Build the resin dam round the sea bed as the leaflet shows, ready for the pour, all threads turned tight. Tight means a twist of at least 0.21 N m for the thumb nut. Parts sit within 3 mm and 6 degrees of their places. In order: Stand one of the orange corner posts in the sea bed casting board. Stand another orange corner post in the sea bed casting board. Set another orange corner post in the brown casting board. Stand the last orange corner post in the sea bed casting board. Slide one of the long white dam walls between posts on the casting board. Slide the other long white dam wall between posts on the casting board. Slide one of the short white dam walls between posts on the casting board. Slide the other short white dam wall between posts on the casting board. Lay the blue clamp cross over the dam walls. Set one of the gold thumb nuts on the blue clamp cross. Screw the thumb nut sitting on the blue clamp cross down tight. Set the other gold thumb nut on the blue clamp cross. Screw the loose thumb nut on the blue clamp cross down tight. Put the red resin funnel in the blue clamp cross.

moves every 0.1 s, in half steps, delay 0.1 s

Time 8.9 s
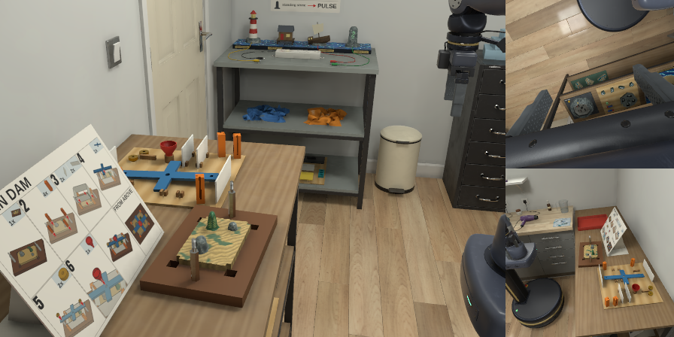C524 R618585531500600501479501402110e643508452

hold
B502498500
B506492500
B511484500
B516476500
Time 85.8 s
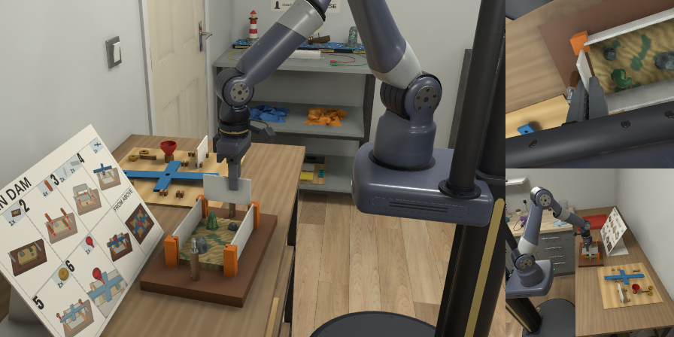C524 R495629513499600500476500403003e551510534

hold
R502512501
R502528501
R503538502
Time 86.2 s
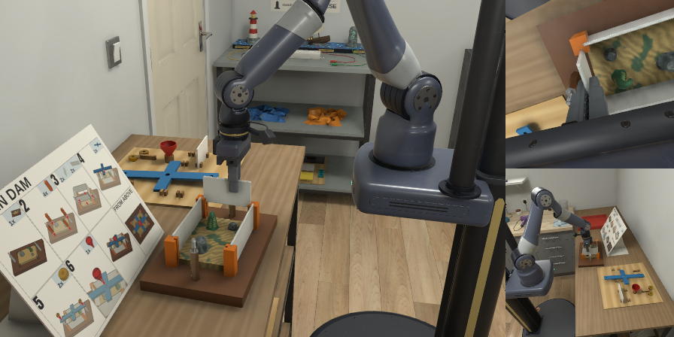C524 R495633513499600500476500403003e550511534

R503540502
R502538501
R502534501
R502524501
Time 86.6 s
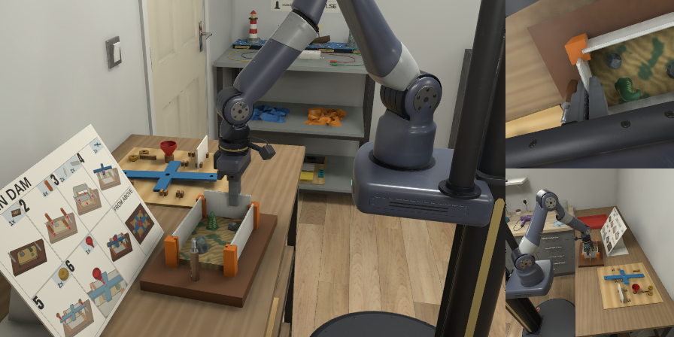C524 R495641513499600500476500403003e545515532

R503514502500500500510
R502506501500500500509
hold
hold
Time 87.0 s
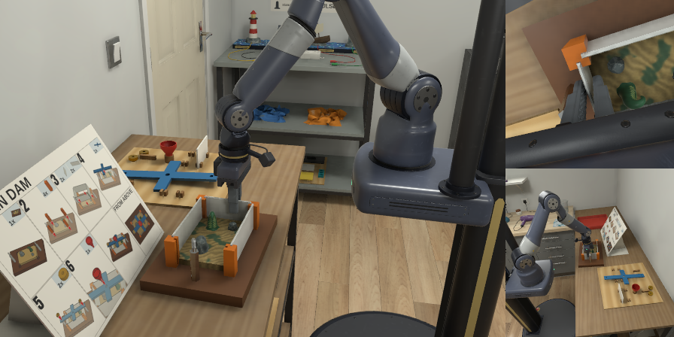C524 R495643513499600500476500403012e543517531

hold
hold
R502478504
R502454504
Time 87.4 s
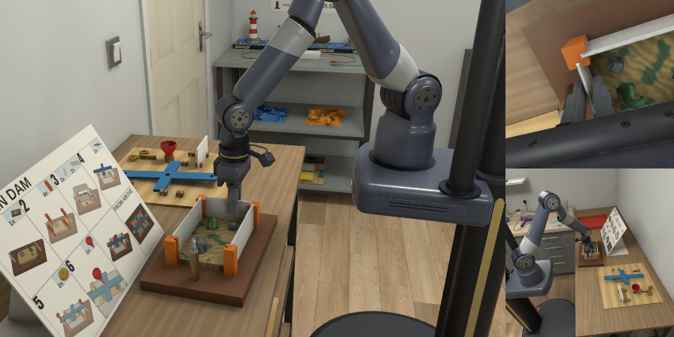C524 R495642513499600500476500403012e544516532

R500426512499504502500
R494410527500512500504
R483420563500528500500
R473446595500542500504
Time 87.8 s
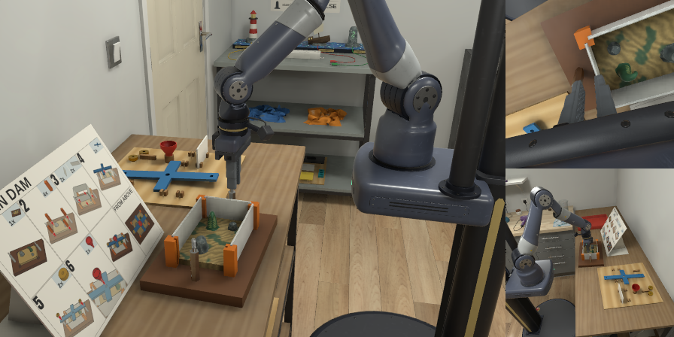C524 R494625519499600500466499406016e553508538

R466472621500554500500
R462490631501558498505
R462500635499560497500
R462500635500560500504
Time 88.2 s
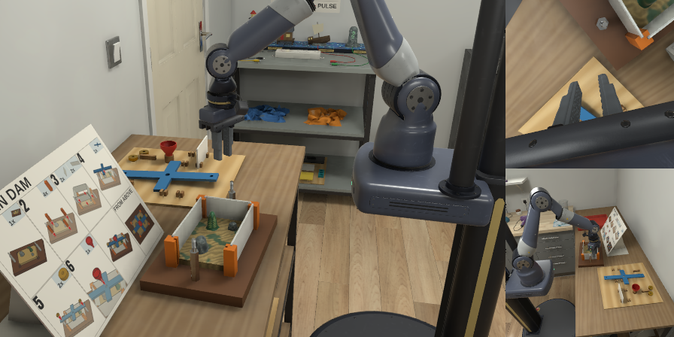C524 R485621547500600499430499428025e550508551

R462500635502562501500
R460500637502562501504
R460500634500560500500
R462500635501560498505
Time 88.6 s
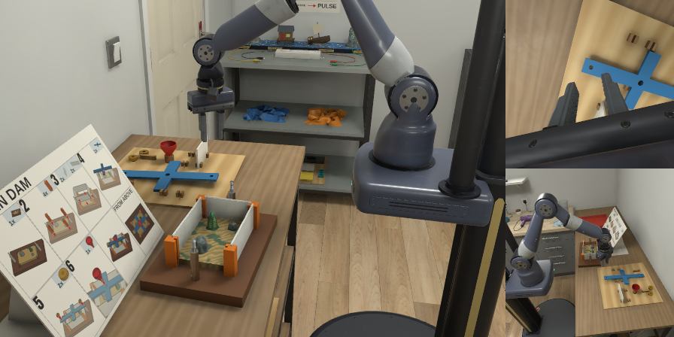C524 R476621576499600499406499467033e544513564

R463502633501560498500
R463506629503558499500
R470532604502546501500
R479558575502534501500
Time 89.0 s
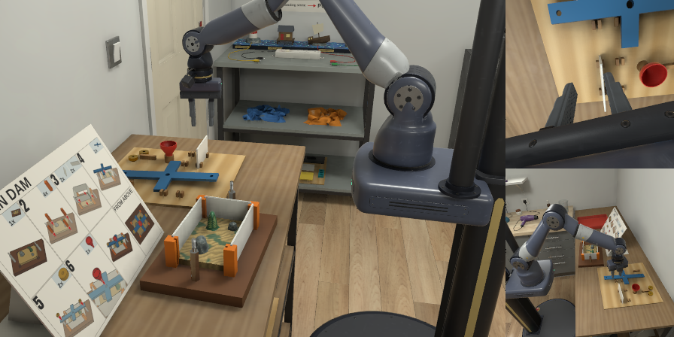C524 R468624603500600499400500508038e537524577

R488560540502518501500
R497544512502506501500
R503524499
hold
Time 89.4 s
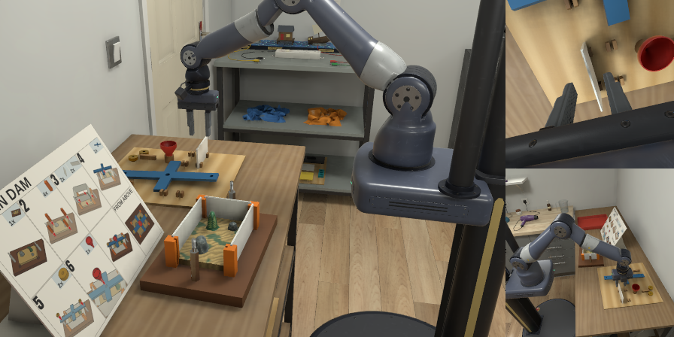C524 R466634608500600500401500517038e533530581

R501500498
hold
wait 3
R502498497
hold
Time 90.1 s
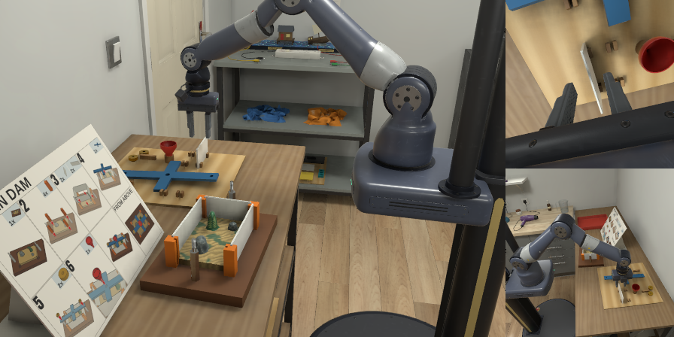C524 R466635608500600500401500516038e533530581

hold
hold
R503514499500500500485
R502528501501500503480
R502540501
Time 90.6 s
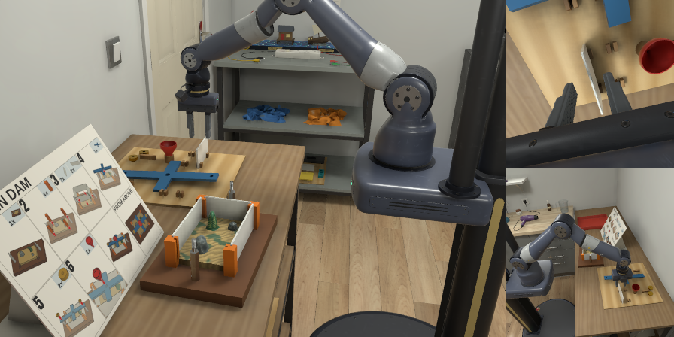C524 R466637608500600500401500516031e532532581

R503544499
R503540499
R502528501
R502514501
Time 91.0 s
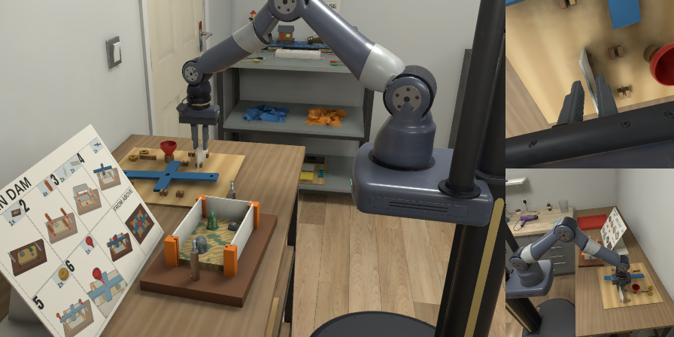C524 R466646608499600500401499516018e529536582

hold
hold
R503498499500500500482
hold
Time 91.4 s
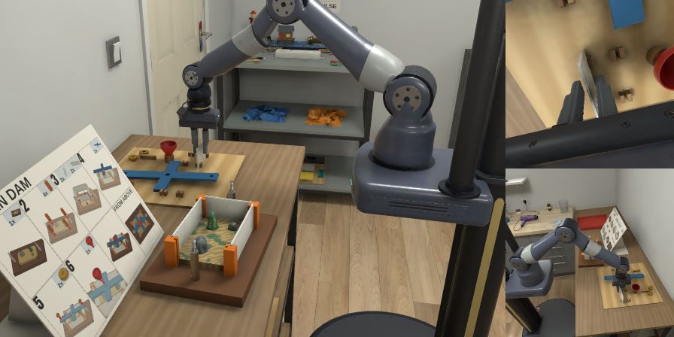C524 R466647608499600500401499516018e529536583

hold
hold
hold
hold
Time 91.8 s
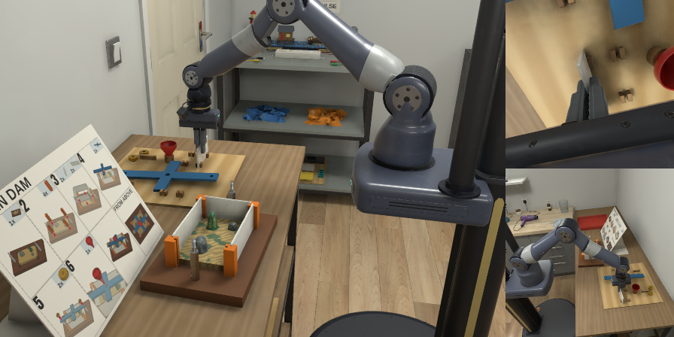C524 R466647608499600500401499516003e529536583

R502478501
R501456498
R503428492500498500500
R503408481500494500500
R507404457500486500500
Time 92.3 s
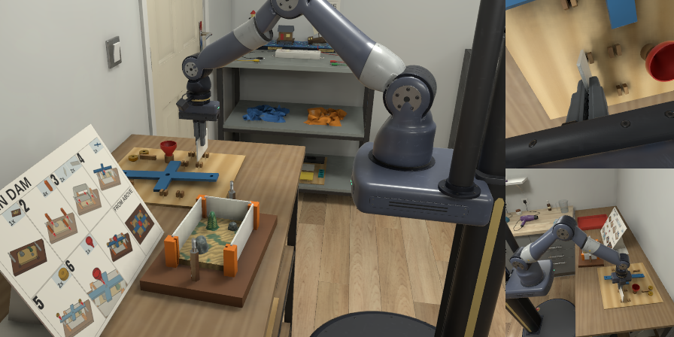C524 R466636607499600500401499515003e534528580

R511416428500478500500
R515442400500470500500
R518468382501464498500
R516486370499460497500
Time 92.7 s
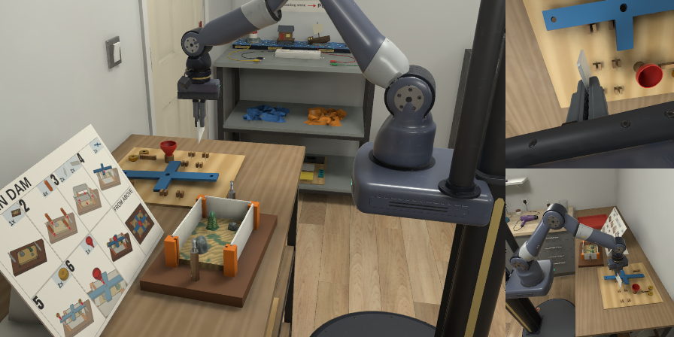C524 R469620589499600501400499497003e541517568

R519494366498458499500
R520498367498458499500
R519500366500458500500
R519500366500460500500
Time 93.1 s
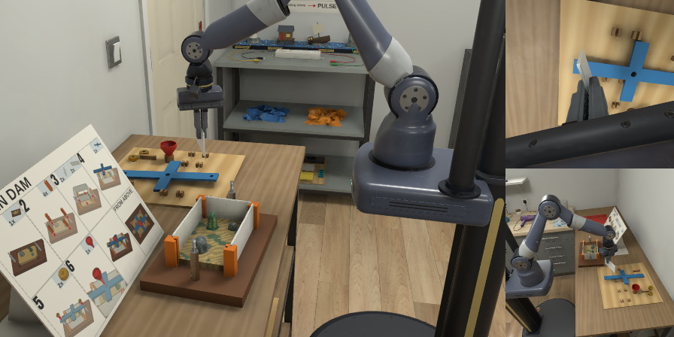C524 R473619560499600501406500466003e544513554

R519498366498460499500
R519498366498458499500
R517498368498458499500
R517498368497458501500
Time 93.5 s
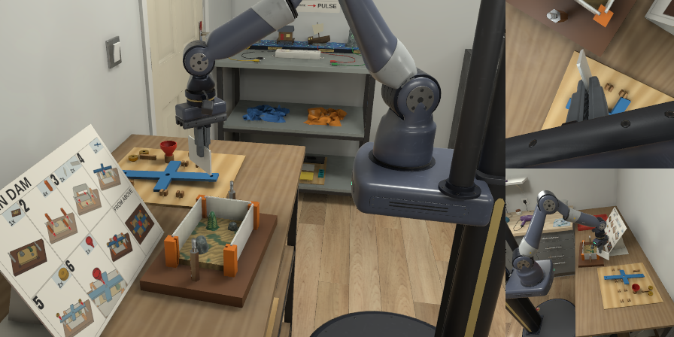C524 R477620531500600501421501438003e545513541

R517498368497458501500
R519498366498458499500
R517500368498460499500
R517500368498460499500
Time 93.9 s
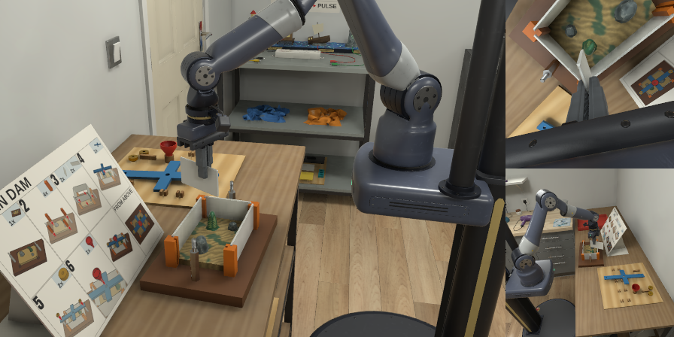C524 R480620501500600501444501417003e546516528

R517500368498460499500
R516504377499462502500
R513510396499466502500
R510520437498480499500
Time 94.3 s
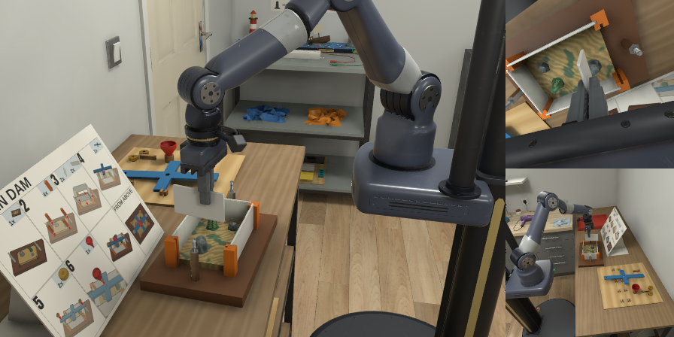C524 R484621473500600501470501404003e546522514

R504528479498492499500
R502520501
R501506503
hold
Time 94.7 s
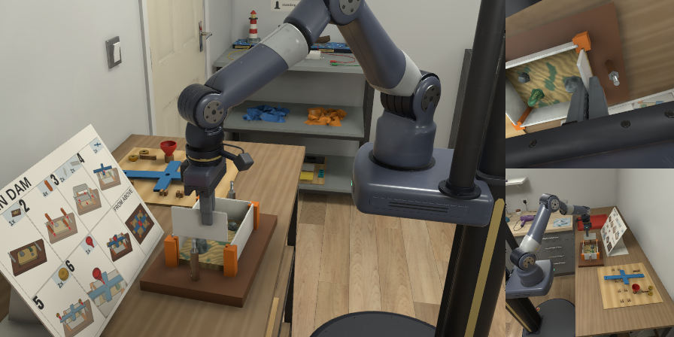C524 R485625468500600500477500403003e545525512

hold
hold
hold
R502498504
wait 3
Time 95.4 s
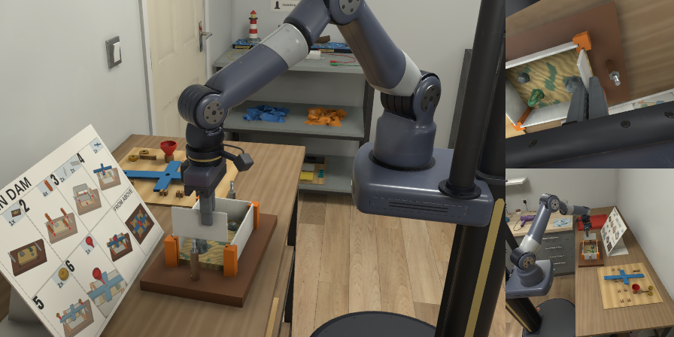C524 R485625468500600500477500403003e545525512

R501500503
R502504501499502502500
R502506501
R502508501
R502508501
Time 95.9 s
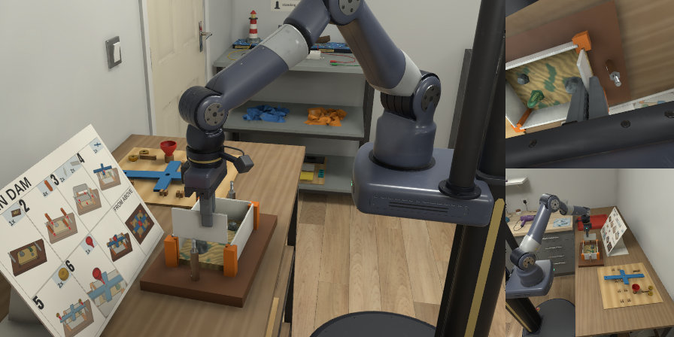C524 R485626468500600500476500403003e544525512

R503508502
R503508502
R502508501
R501506503
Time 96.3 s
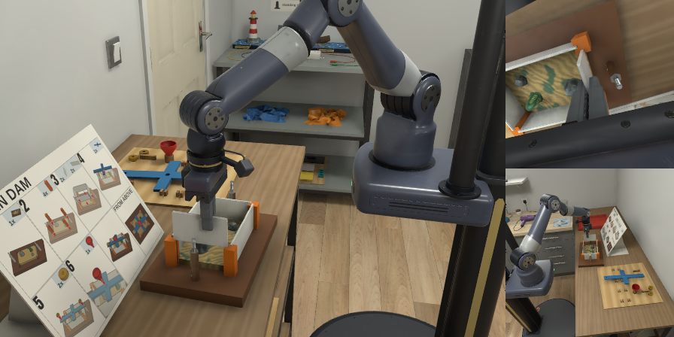C524 R485629468500600500476500403003e544526512

hold
hold
hold
R502512501
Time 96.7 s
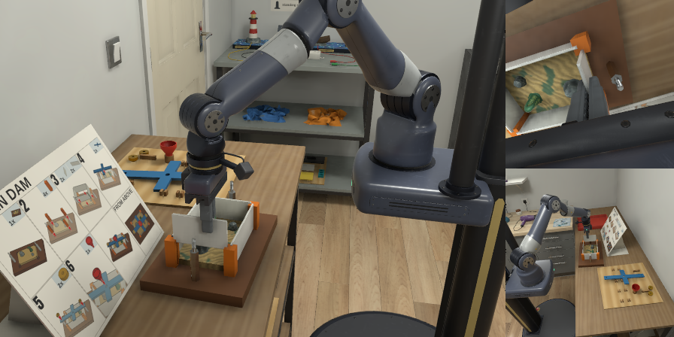C524 R485629468500600500476500403003e544526512

R502526501
R502536501
R503540502
R503540502
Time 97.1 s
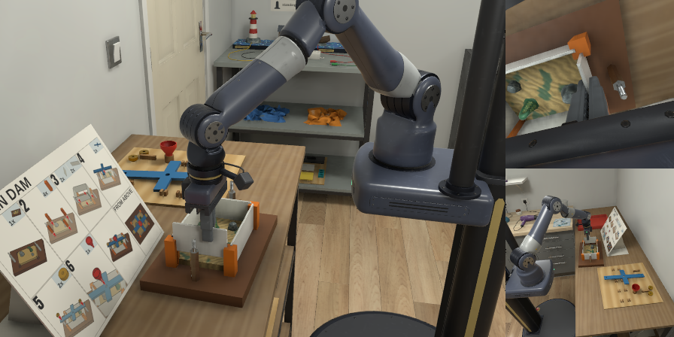C524 R485637468500600500476500403003e541530510

R502534501
R502524501
R502514501502500501510
R502506501502500501509
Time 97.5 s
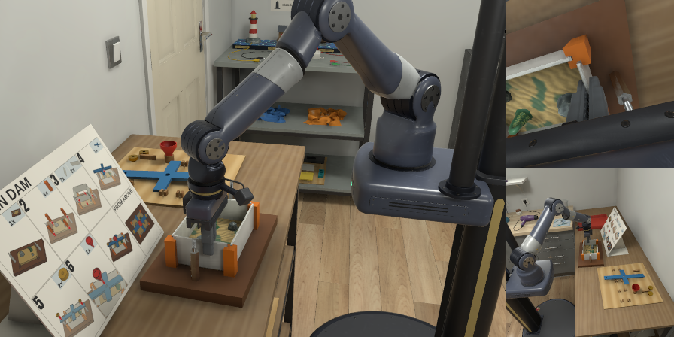C524 R485643468500600500476500403004e540533509

hold
hold
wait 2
R502480501
R501460506500500500503
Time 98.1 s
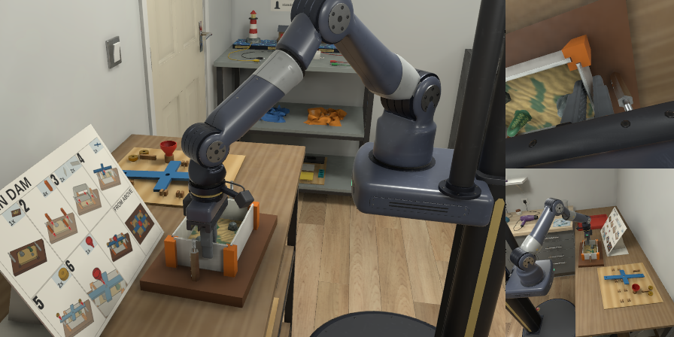C524 R485642468500600500476500403012e540532509

R494438520
R487430542500500500505
R472450575501500498500
R460480605502498497505
